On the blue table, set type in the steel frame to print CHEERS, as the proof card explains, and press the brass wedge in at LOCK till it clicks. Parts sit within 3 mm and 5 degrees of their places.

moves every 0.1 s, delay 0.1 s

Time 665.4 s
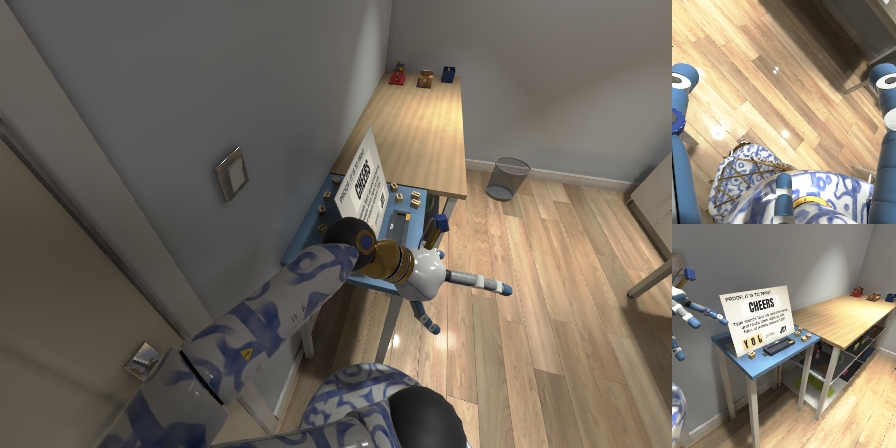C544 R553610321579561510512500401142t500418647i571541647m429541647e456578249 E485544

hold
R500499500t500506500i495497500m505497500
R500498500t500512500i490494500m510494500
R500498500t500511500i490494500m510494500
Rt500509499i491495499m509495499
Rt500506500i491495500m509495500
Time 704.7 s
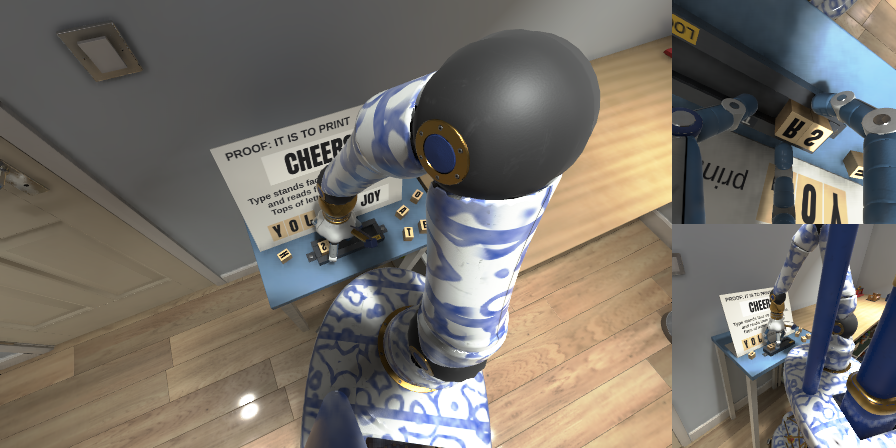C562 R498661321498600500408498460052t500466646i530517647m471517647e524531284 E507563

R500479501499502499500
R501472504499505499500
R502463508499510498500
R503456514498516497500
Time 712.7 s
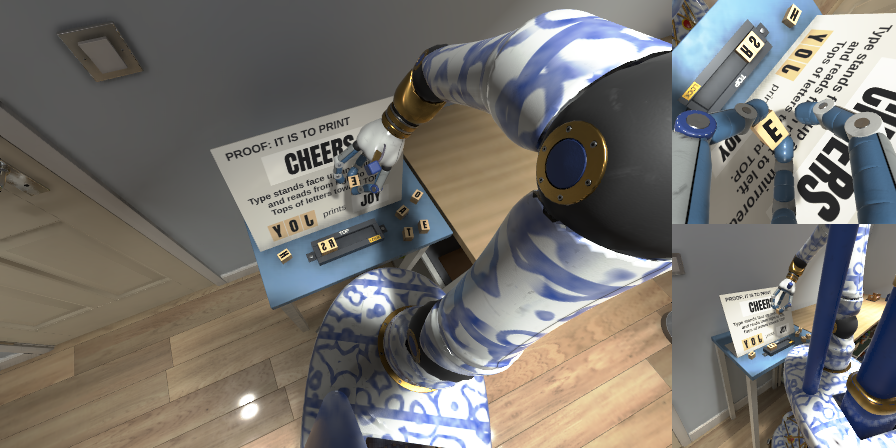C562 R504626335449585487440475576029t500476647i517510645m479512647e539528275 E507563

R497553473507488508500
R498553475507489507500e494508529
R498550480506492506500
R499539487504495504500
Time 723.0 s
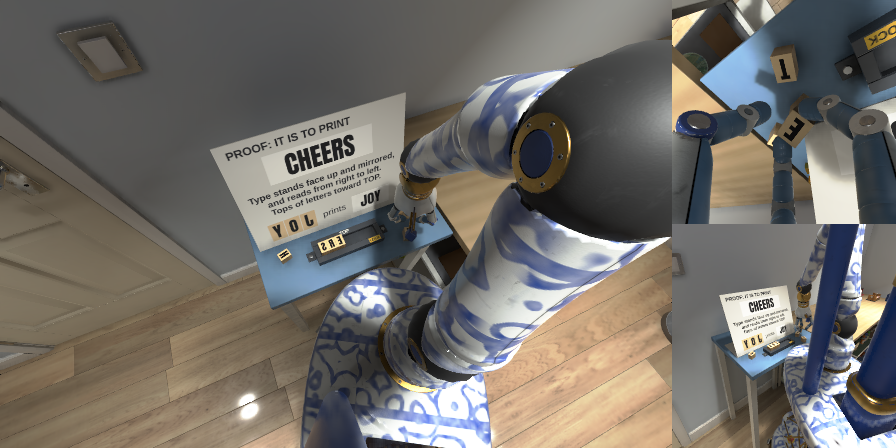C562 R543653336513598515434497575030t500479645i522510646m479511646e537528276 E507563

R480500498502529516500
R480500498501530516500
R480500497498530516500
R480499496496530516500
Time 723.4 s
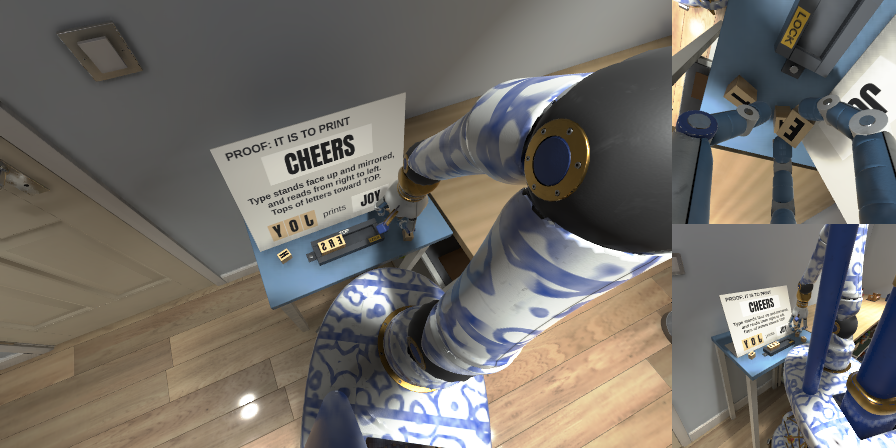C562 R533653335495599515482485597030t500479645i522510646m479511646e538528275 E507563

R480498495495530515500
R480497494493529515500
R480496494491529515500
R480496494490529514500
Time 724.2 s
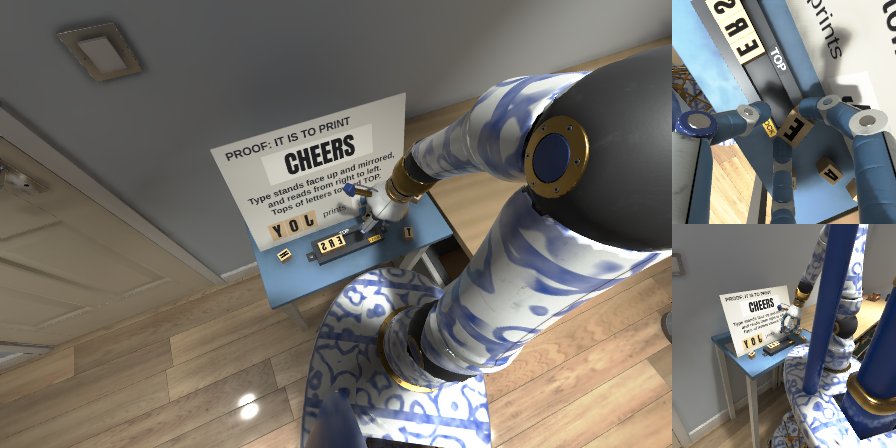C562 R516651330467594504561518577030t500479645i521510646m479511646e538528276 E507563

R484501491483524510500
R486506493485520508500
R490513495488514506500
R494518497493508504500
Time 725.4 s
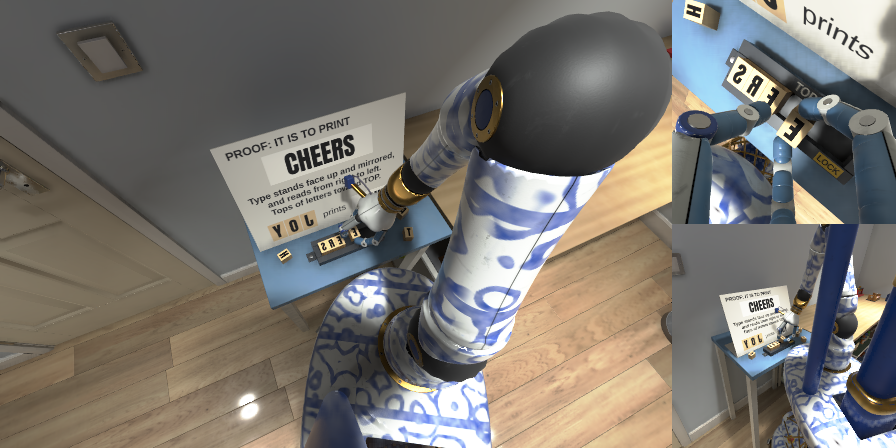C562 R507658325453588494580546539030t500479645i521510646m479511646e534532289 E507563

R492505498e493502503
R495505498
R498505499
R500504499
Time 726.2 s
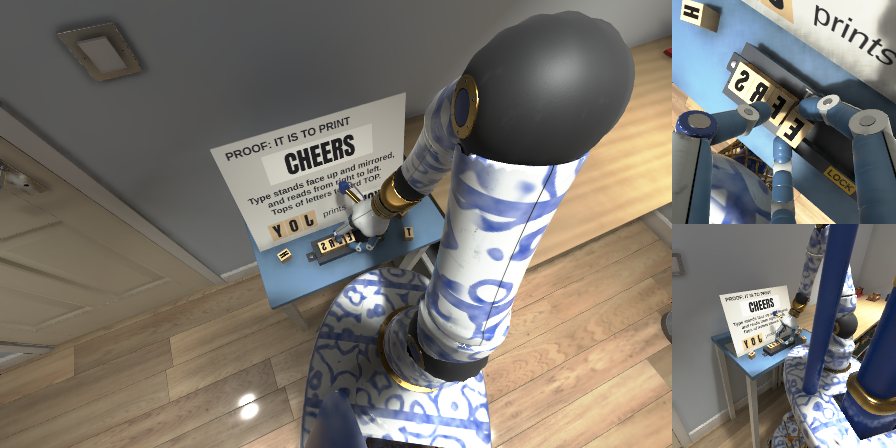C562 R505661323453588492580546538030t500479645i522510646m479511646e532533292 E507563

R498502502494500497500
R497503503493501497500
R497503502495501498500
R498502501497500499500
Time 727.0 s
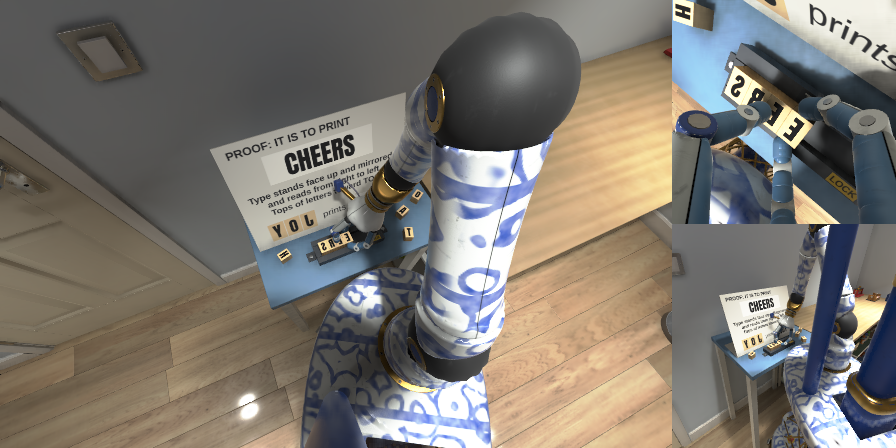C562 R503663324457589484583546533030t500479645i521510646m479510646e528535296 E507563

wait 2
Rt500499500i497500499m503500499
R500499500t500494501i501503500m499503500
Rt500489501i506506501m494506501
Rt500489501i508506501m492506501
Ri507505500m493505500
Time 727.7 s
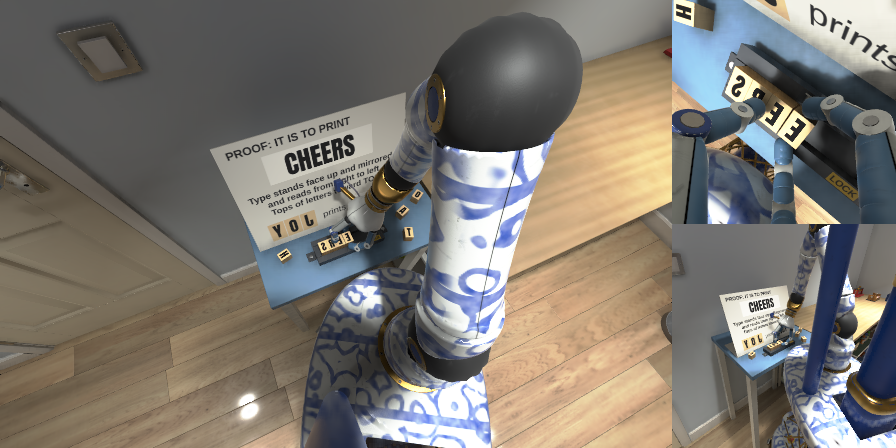C562 R503663324457589484582546533046t500468647i527515647m474515646e529535295 E507563

Ri504502500m495503500
Ri502501500m496503500
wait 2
R500499500m497502501
R500497500
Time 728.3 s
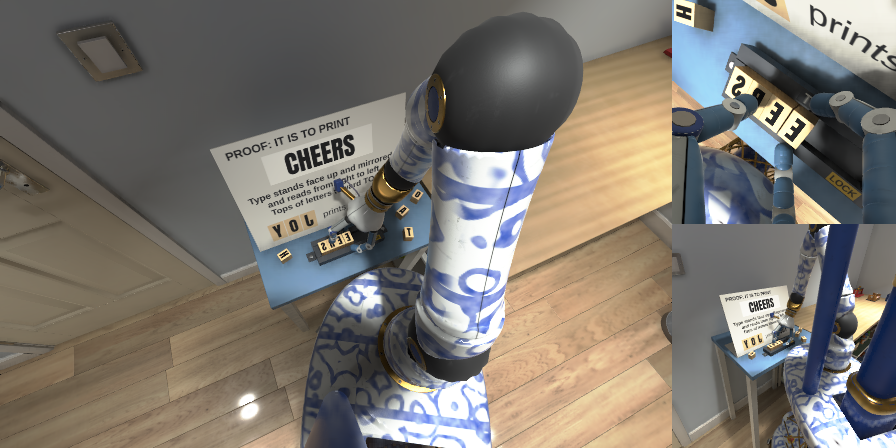C562 R503662324457589484583546533052t500466647i530517647m470517646e529535295 E507563

R500495500m498502501
R500491500m501500500
R500486500
R498481499501499500500m502499500
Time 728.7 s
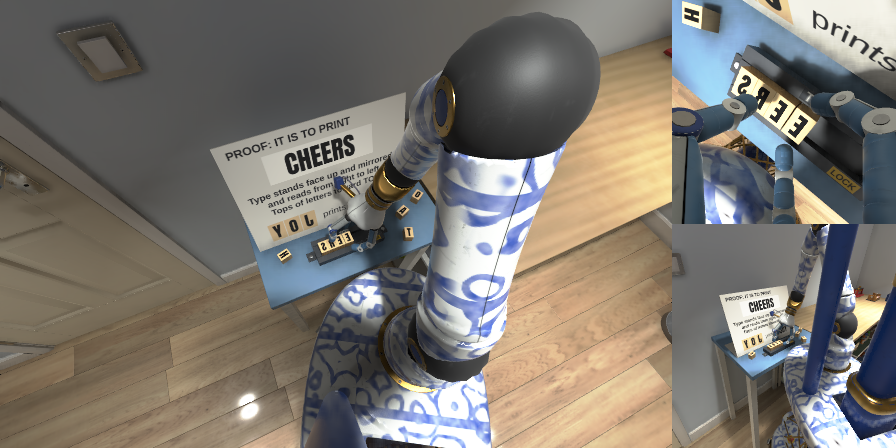C562 R503657324457589484583546533053t500466647i530517647m469518647e530533291 E507563

R496476499503496500500
R491476498508492500500
R485483498513487499500
R479491497517481498500
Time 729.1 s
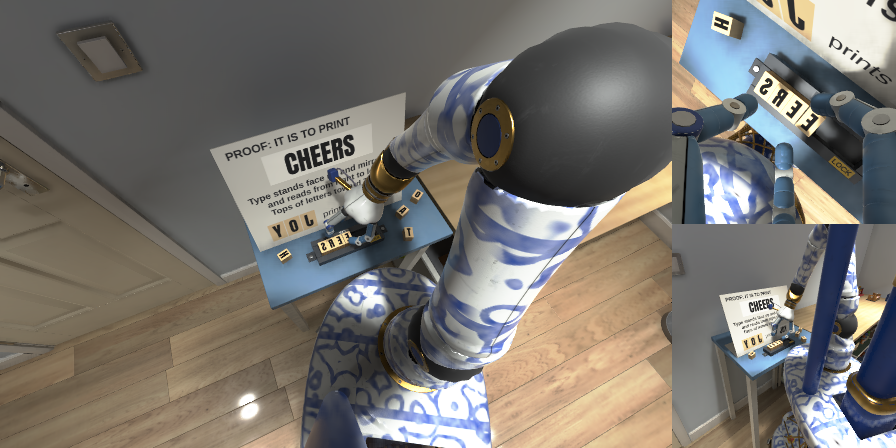C562 R498649324460591492577539552052t500466647i530517647m471517647e533529279 E507563

R475497497519476497500
R474500495519473496500
R474500495518472495500
R476500494517471494500
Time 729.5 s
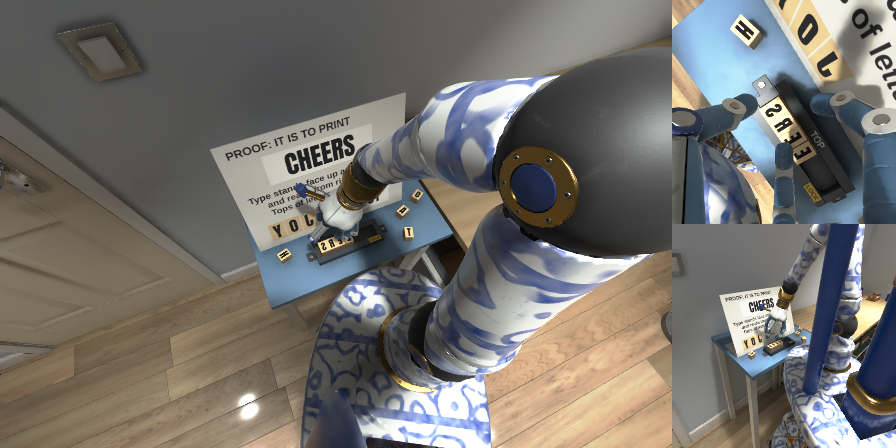C562 R489649322466594501554518582052t500466647i530517647m471517647e533528273 E507563

R476500493515470493500
R477498493513470493500
R478497492512470492500
R480496490509469491500
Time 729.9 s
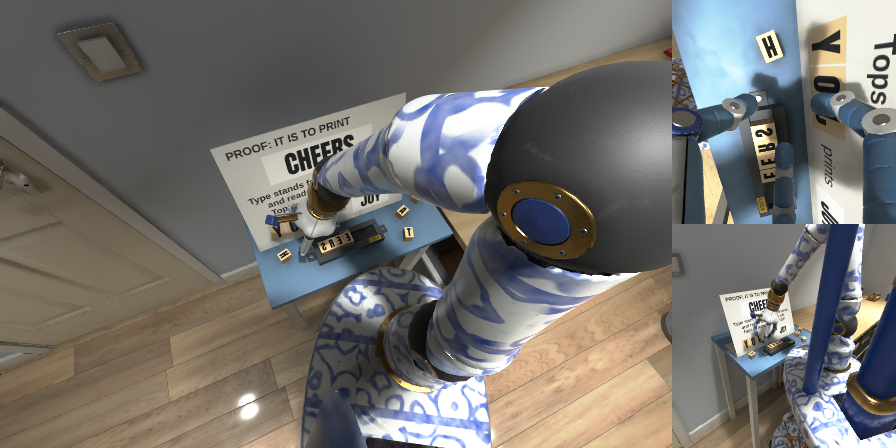C562 R479649319475596508512495599052t500466647i530517647m471517647e530528272 E507563

R480496490507468489500
R481497490504469488500
R482498490501469487500
R485502491499472488500
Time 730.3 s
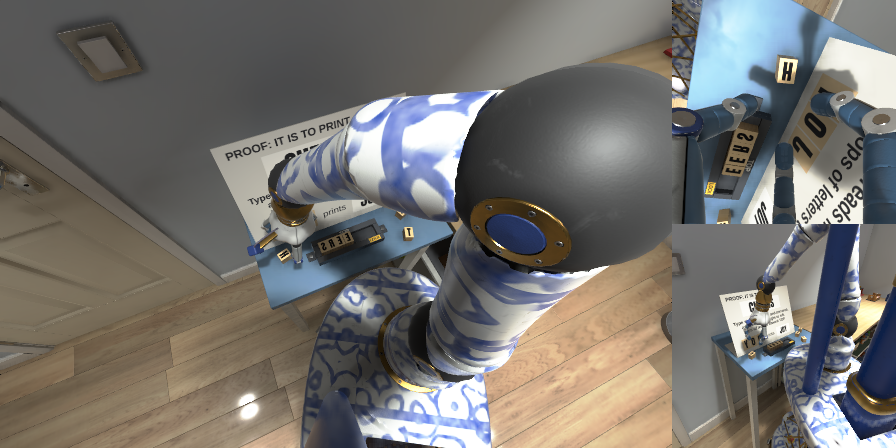C562 R470648314491599505457492590052t500466647i530517647m471517647e525529274 E507563

R487507493498477490500
R491514495497484493500
R495520497498491496500
R498518499499496498500
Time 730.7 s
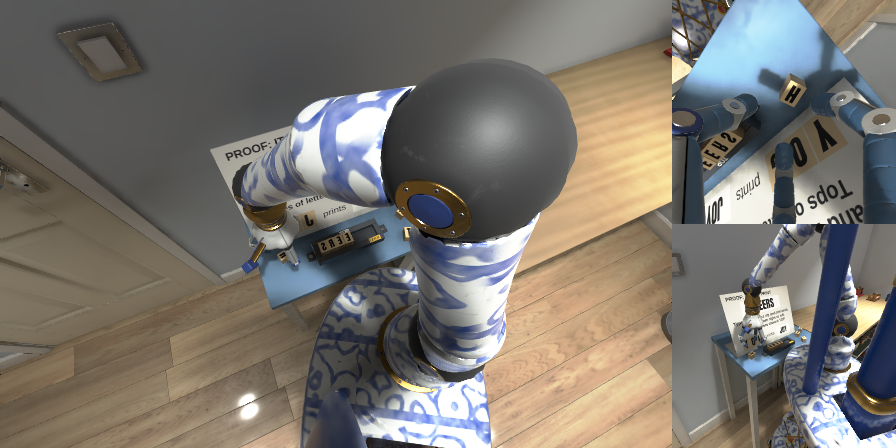C562 R467654311500600501439499579052t500466647i530517647m471517647e516532279 E507563

R500509499
hold
hold
hold
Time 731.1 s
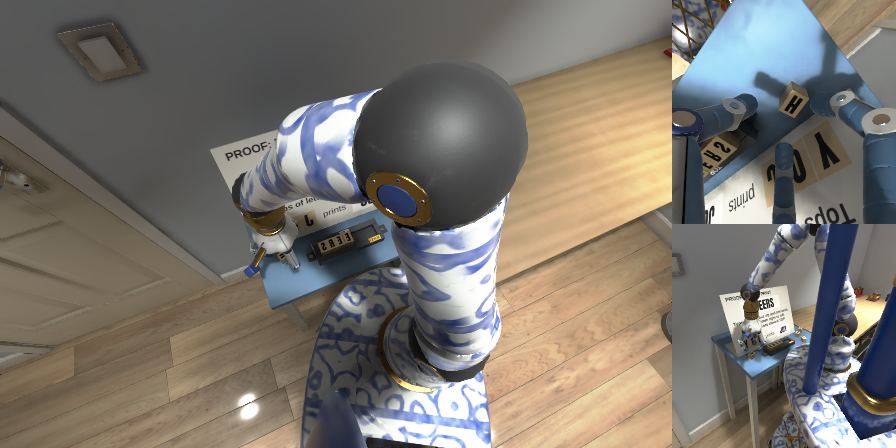C562 R467656311500600500439500579052t500466647i530517647m471517647e514533281 E507563

R500506500
R501512499e491504502
R501517499500501500500
R500518498t500503500i497499500m503498500
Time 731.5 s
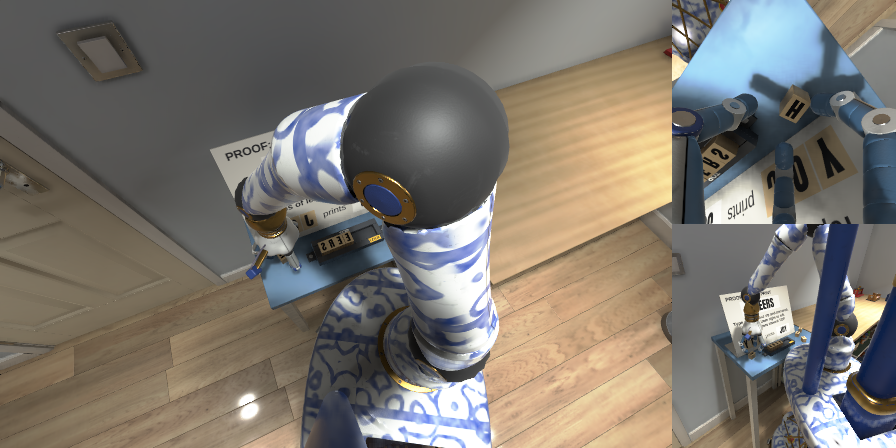C562 R468660311500600500439500580052t500466647i530517647m471517647e511535282 E507563

R501517499t500504499i496498499m504497499
R501514500t500502500i498499500m502499500
R500509500t500505500i495497500m504497500
R500505500i495497500m504498500
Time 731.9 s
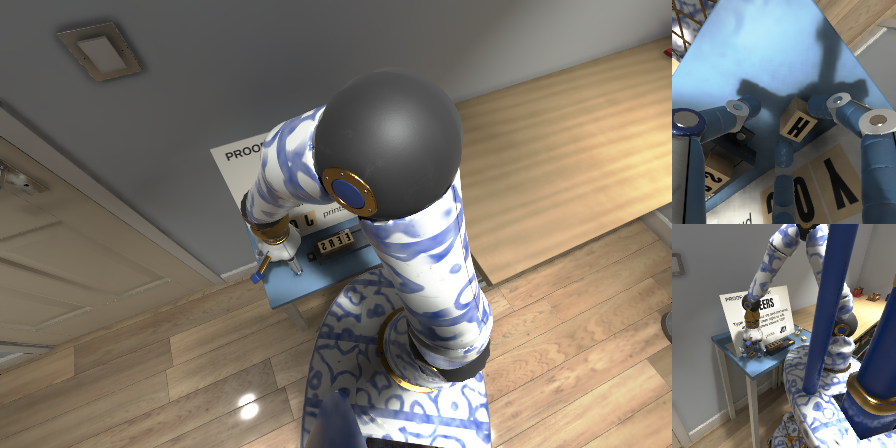C562 R468666311500600500440500580045t500470647i527515646m474515647e507537284 E507563

R500502499t500505500i496498500
Rt500505500i496498500m504498500
R500500500t500504500i496498500m504498500
Rt500501499i498499499m502499499
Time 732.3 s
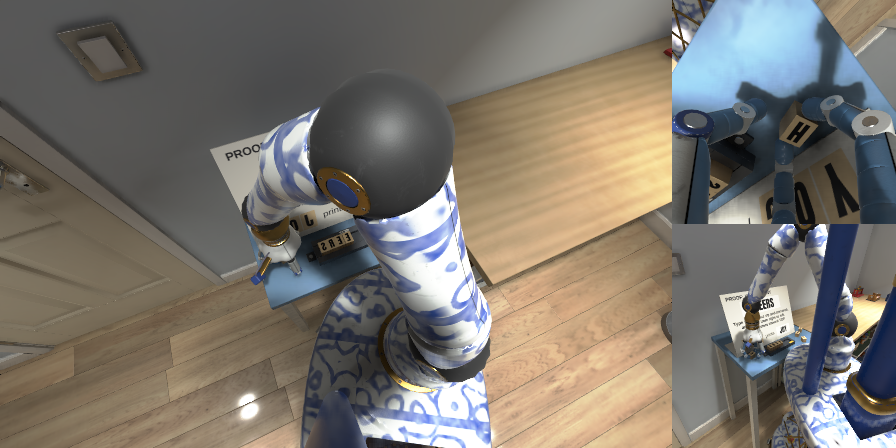C562 R468667311500600500440500580033t500477647i522512647m478513647e507537285 E507563

Rt500501499i496498498m504498498
Rt500501499
hold
R500498500i497499499m503499499
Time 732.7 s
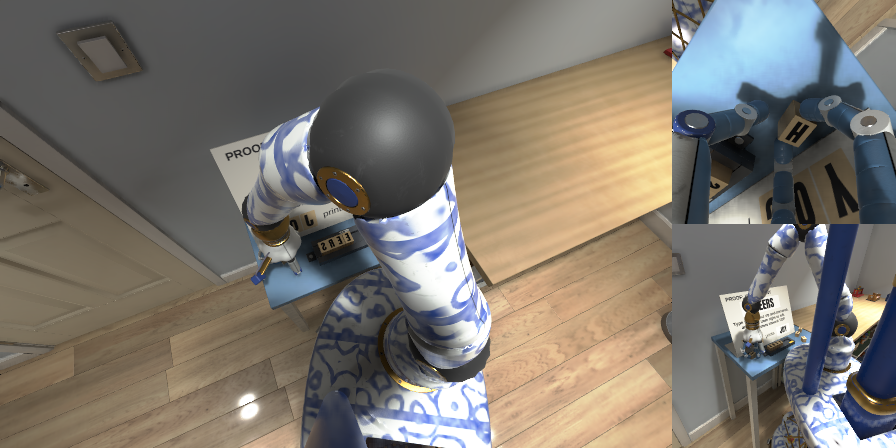C562 R468667311500600500440500580031t500478645i521511646m478512646e507537285 E507563

R500496500
R500492500
R500488500
R502482501500499501500
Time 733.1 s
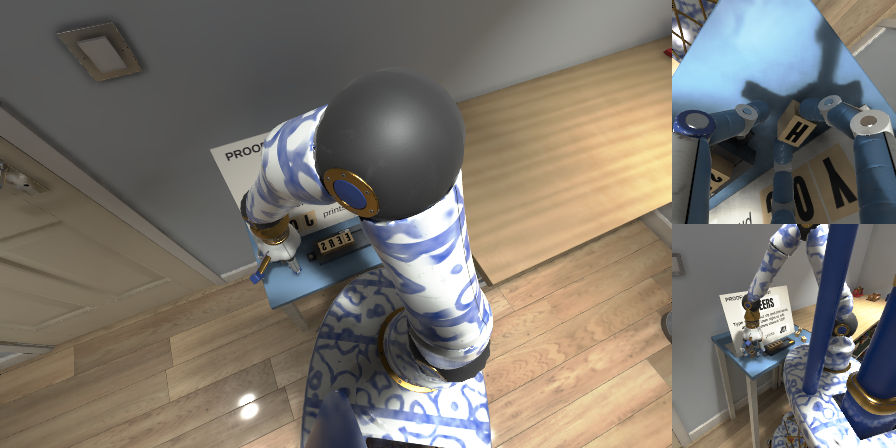C562 R468663311500600500439499580031t500478645i521511646m478511646e509536283 E507563

R504476502500498501500
R510475505502493502500
R516478508505488504500
R524484512507482505500
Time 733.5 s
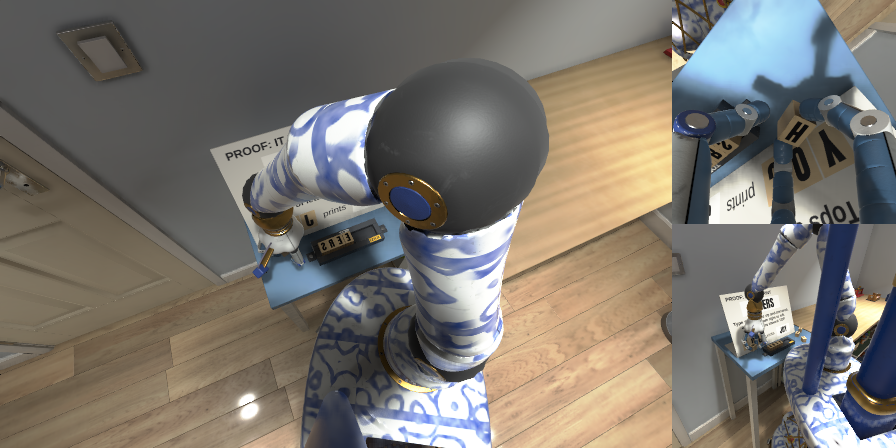C562 R473653314494600505429492570031t500478645i521511646m478511646e519531278 E507563

R530489515507476505500
R534493518507473502500
R536495519506472499500
R537497518504471497500
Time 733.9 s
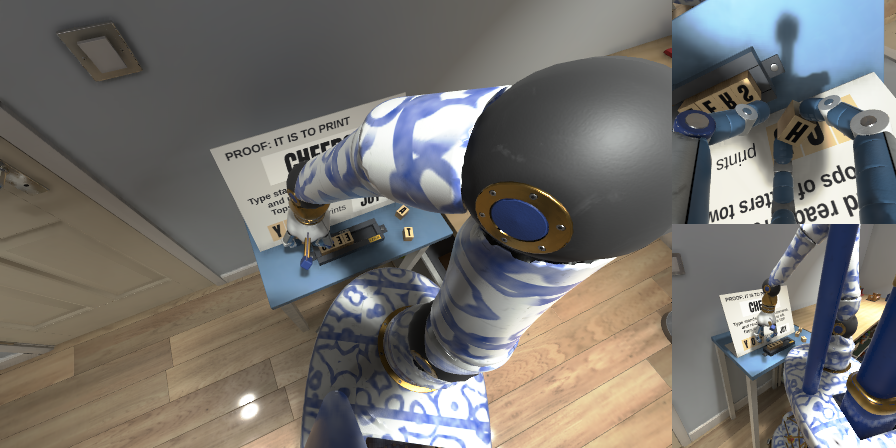C562 R487650322487599510408484536031t500478645i521511646m478511646e530528273 E507563

R538499517502471495500
R538500515501471494500
R538500514501472493500
R538501510501473493500
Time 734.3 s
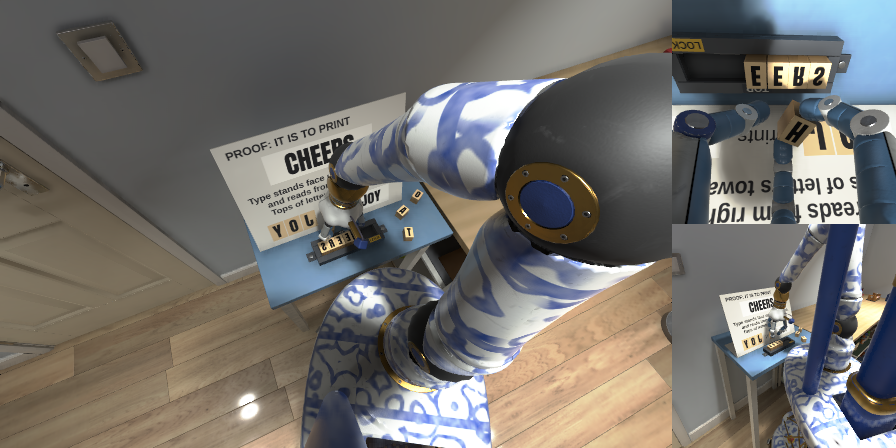C562 R502650328490599508400490499031t500478645i521511646m478511646e534528273 E507563

R537502507501474493500
R532505503501478494500
R524510501501484495500
R515516500501490496500
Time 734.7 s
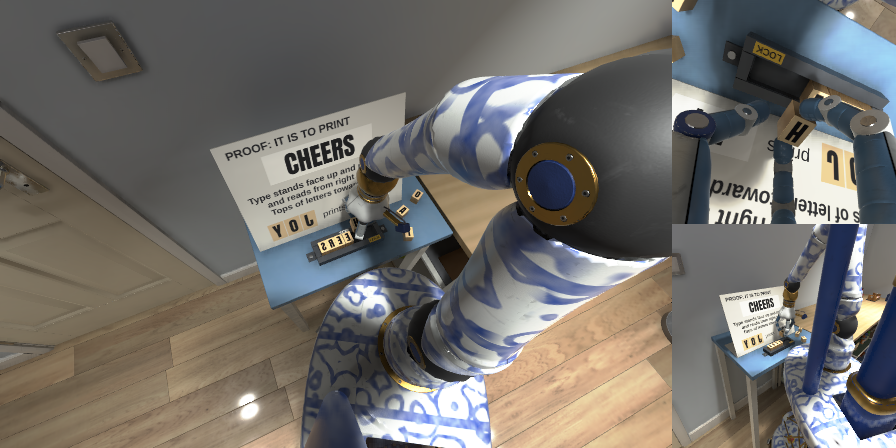C562 R517653330496600507406499465031t500478645i521511646m478511646e535528275 E507563

R508520500501495498500
R504515500500498499500
hold
R500500500
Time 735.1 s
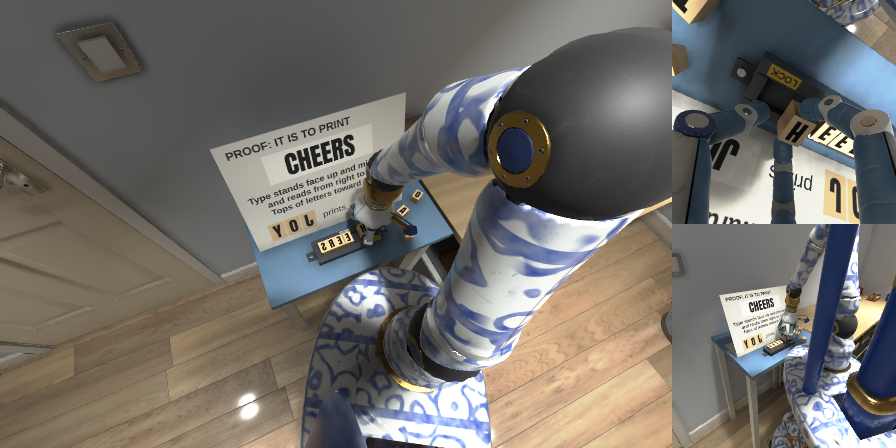C562 R518658330497600507408500462031t500478645i521511646m478511646e534529280 E507563

hold
R500500500
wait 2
R495503498501500501500
R490505497501500502500
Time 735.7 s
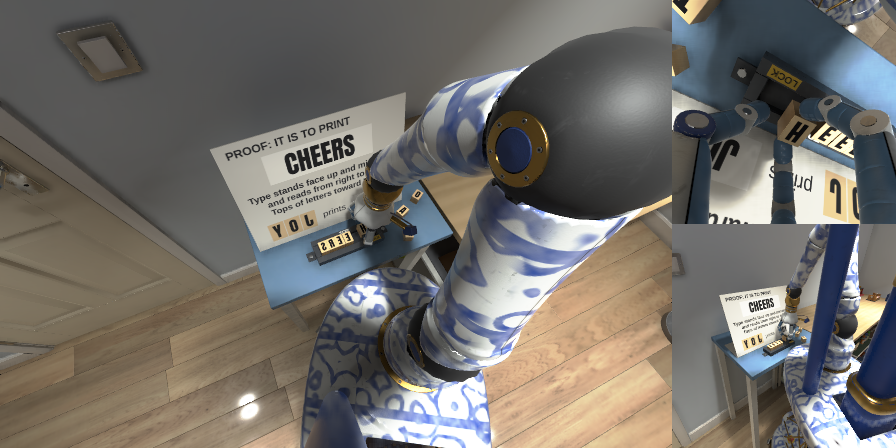C562 R517659329496600508408500462031t500478645i521511646m478511646e534529280 E507563

R491506497501500502500
R495505498501500502500
R498505498501500502500
R499504499
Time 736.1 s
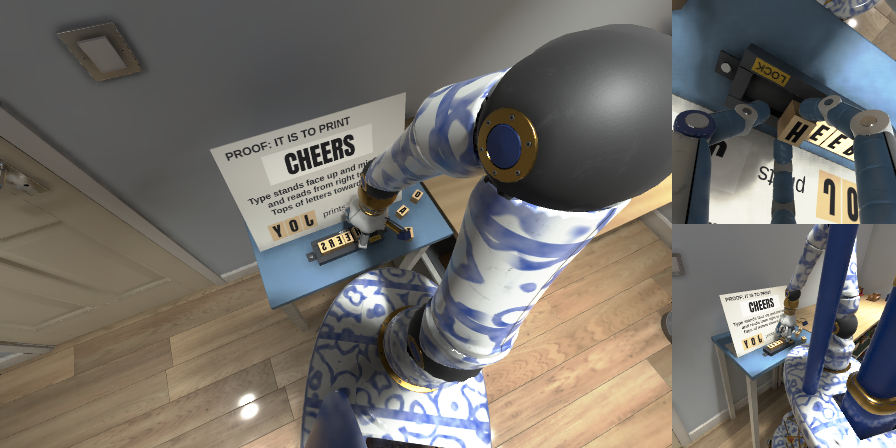C562 R515661328494599509408498462031t500478645i521511646m478511646e533530282 E507563

R500503499
R500502498
R500501498498500499500
R499501499495500498500
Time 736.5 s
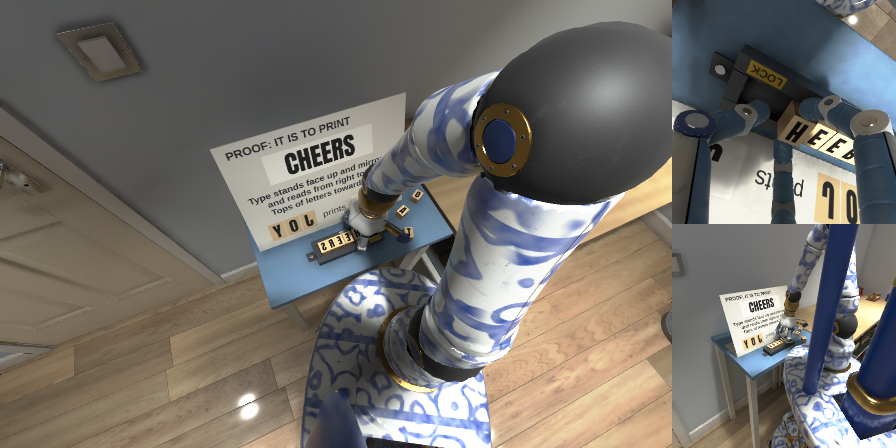C562 R514662328494599508408497462031t500478645i521511646m478511646e532530283 E507563

R498502501494500497500
R498503502493500497500
R498503502495499498500
R498503502497499499500
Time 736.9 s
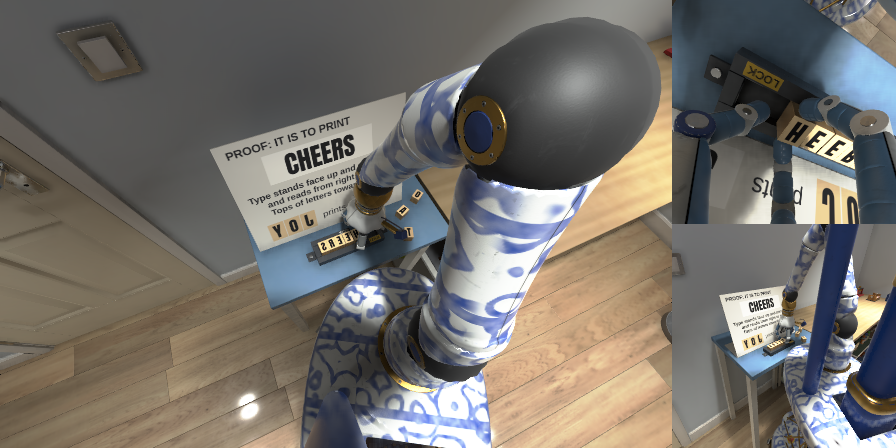C562 R514663328497600500408498462031t500478645i521511646m478511646e530532288 E507563

R499502500
R499501500
hold
hold
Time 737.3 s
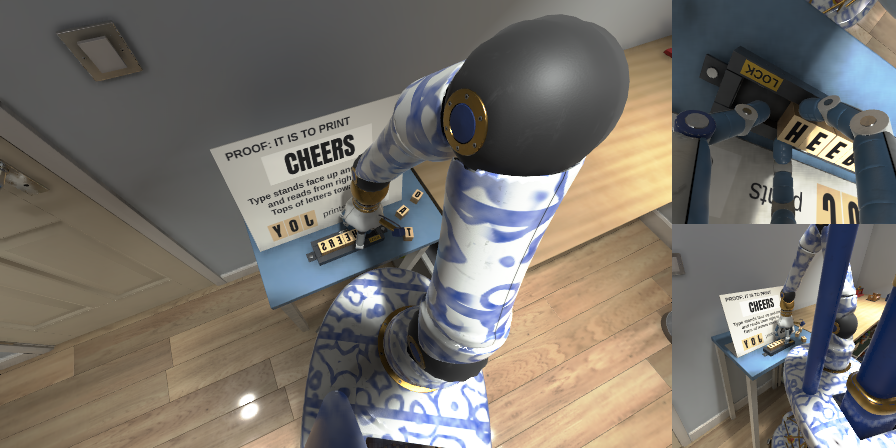C562 R513664328498600498408497461031t500478645i521511646m478511646e530532289 E507563

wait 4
Rt500496501i501502500m500502500
Rt500491501i505504501m495504501
Rt500489501i508506501m493506501
Rm493505501
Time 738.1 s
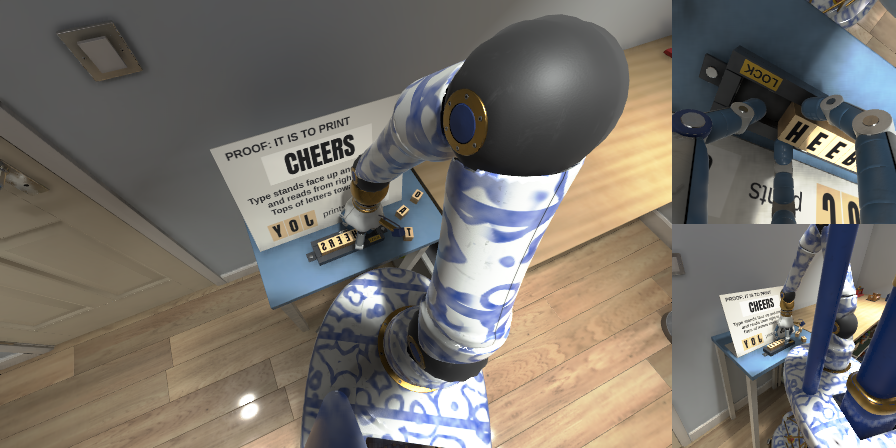C562 R513664328498600498408497461043t500470646i525514646m475514646e530532289 E507563

hold
Rm498501500
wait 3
R500498500
R500496500
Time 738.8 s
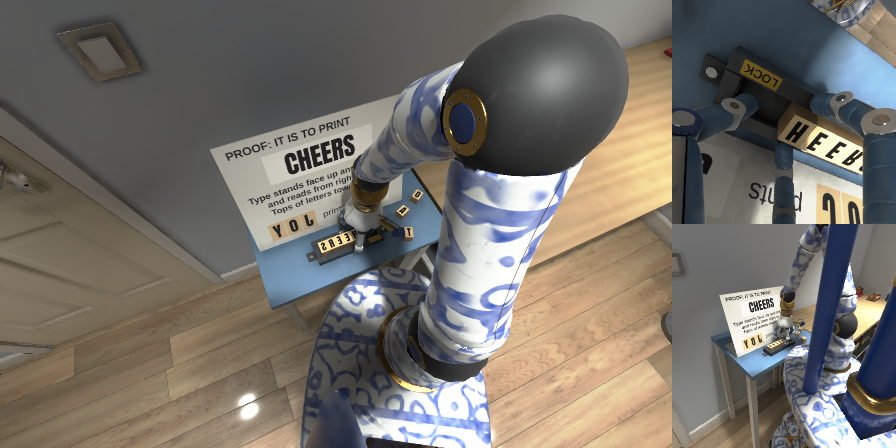C562 R513664328498600498408497461052t500466647i529517647m471517647e530532289 E507563

R500493500
R500488500
R500481501499501500500
R500473503499502500500
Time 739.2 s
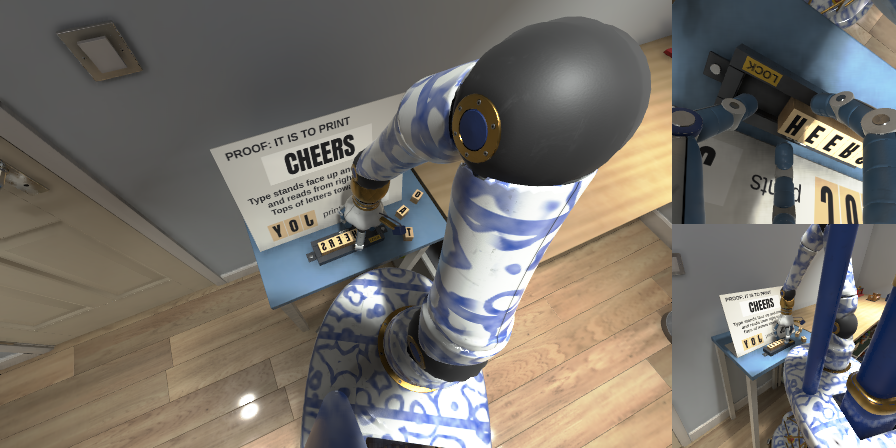C562 R513659328498600498408497462052t500466647i530517647m471517647e532530284 E507563

R500464505498503499500
R499453511497506497500
R498446516496509497500
R498442519496511496500
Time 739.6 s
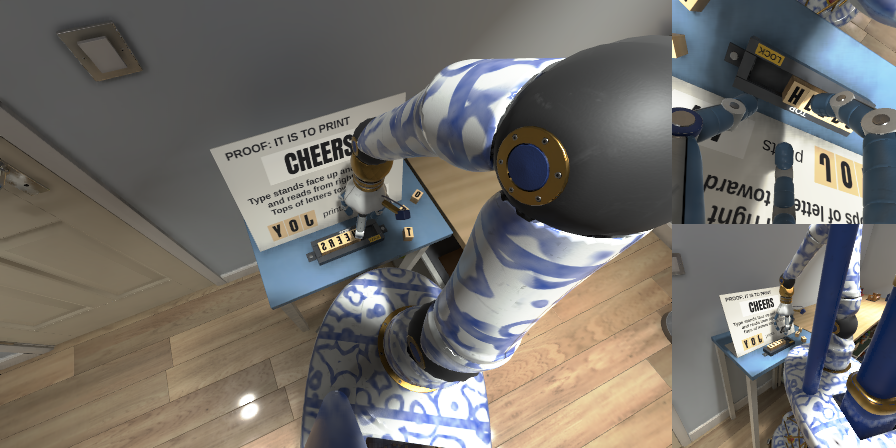C562 R513642332500600496405499468052t500466647i530517647m471517647e535528274 E507563

R498441520497512496500
R498442522499514496500
R498444523500515496500
R497445526502516496500
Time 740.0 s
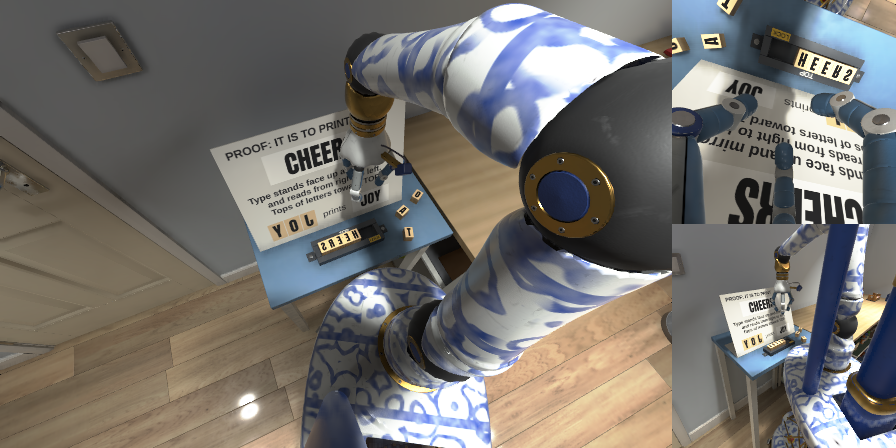C562 R512614342505600493401504490052t500466647i530517647m471517647e536528273 E507563

R495448530504517497500
R494453535506518498500
R493460541507520499500
R491471547507522499500e483510533
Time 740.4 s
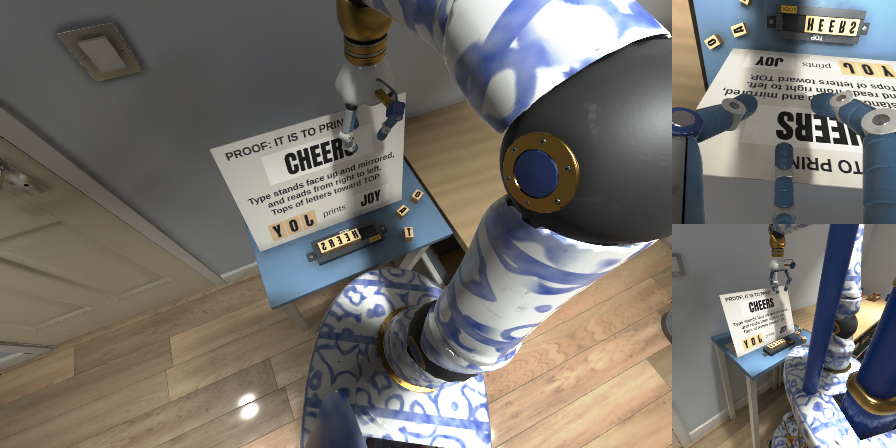C562 R510595354507600498401507513052t500466647i530517647m471517647e533529280 E507563

R489484551507522500500
R487499553506522500500
R489513552505523501500
R491527549504524502500
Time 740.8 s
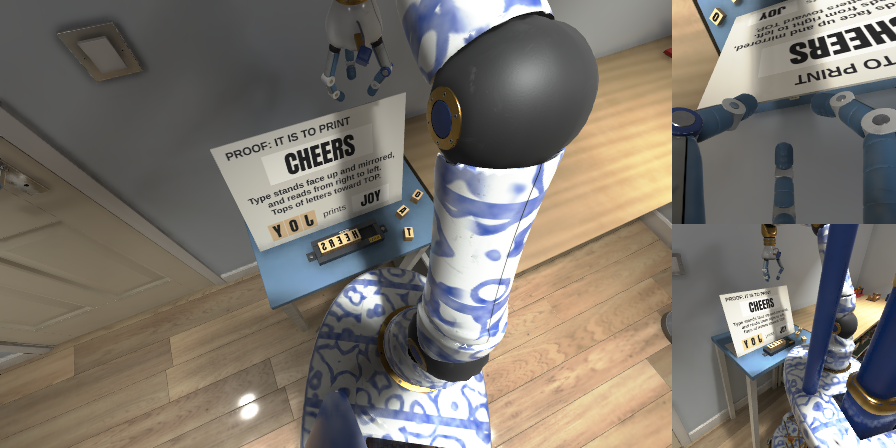C562 R505590376507600504411505545052t500466647i530517647m471517647e525537299 E507563

R492539544503523503500
R495548536502521503500
R497554528501520503500
R500558521501518503500
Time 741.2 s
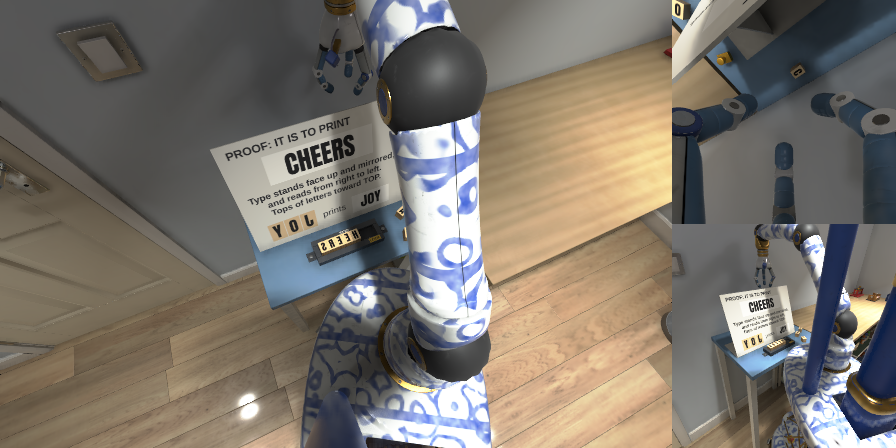C562 R502607393505600503431501572052t500466647i530517647m471517647e520548313 E507563

R501561516500516503500
R503563511500514503500
R503562508500512503500
R503559506499510502500
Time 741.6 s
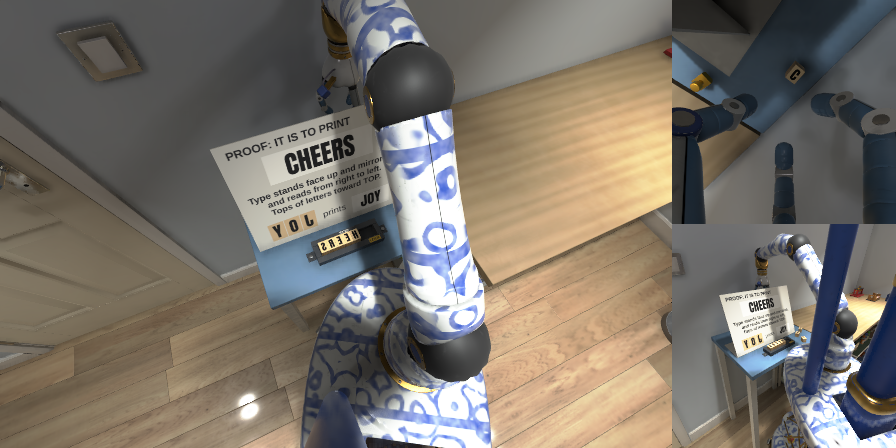C562 R503633399502600501449500586052t500466647i530517647m471517647e519556321 E507563

R502553504499508502500
R502542502500505502500
R501528500
R500514499
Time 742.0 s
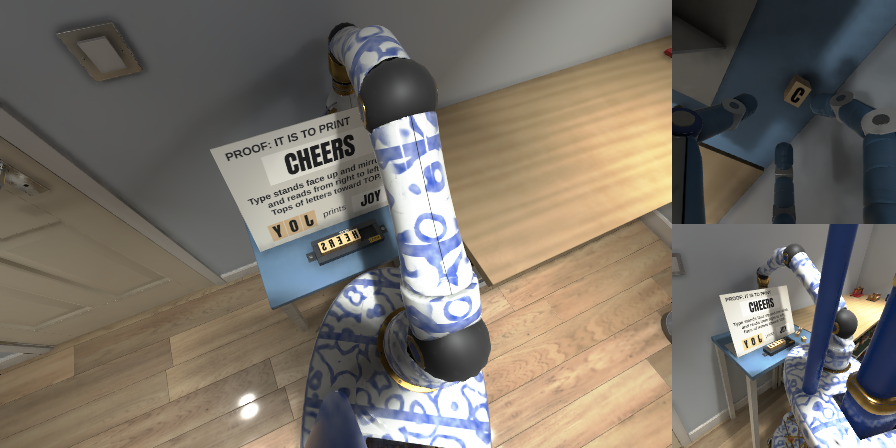C562 R503655400500600499458500591052t500466647i530517647m471517647e518562326 E507563

R500504500
hold
hold
R499506500e494503500
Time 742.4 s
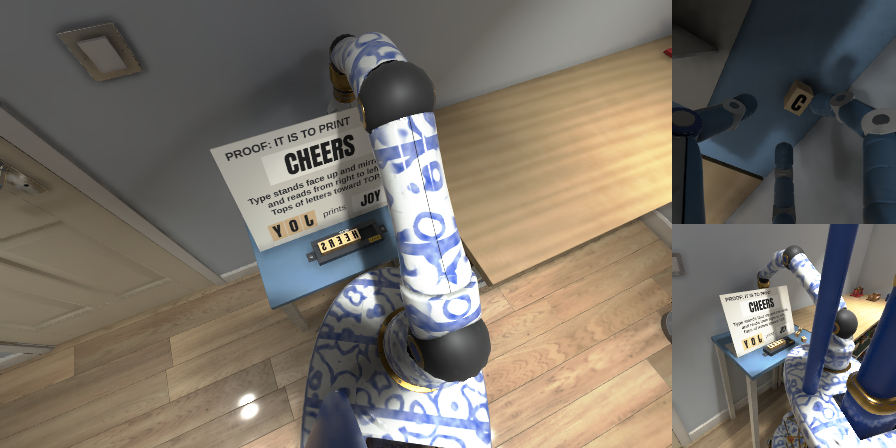C562 R503656400499600500458500591052t500466647i530517647m471517647e518562326 E507563

R497513499e493506502
R497518499500500499500
R498519500t500503500i497498500m502499500
R498517500t500503499i496497499m504497499
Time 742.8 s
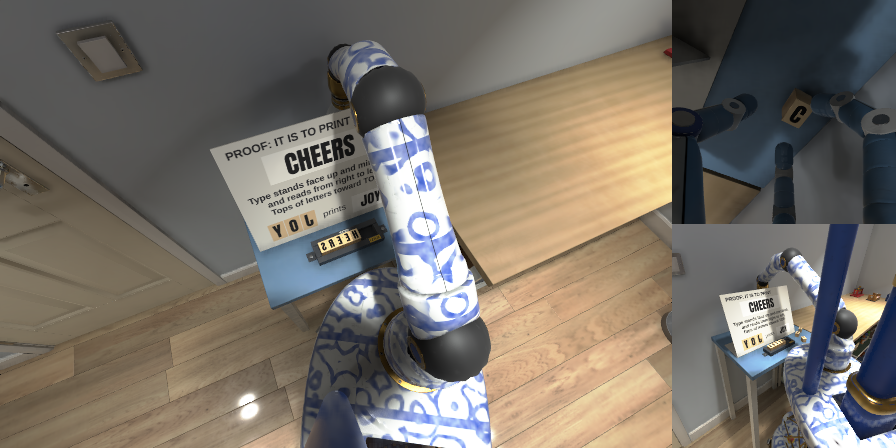C562 R502663400500600500458500591051t500467647i529517647m471517647e516566327 E507563

R499514499t500502500i498499500m502499500
R500509500t500506500i495498500m506497500
R500505500t500509500i496498500m504498500
R500502500t500504500i496498500m504497500
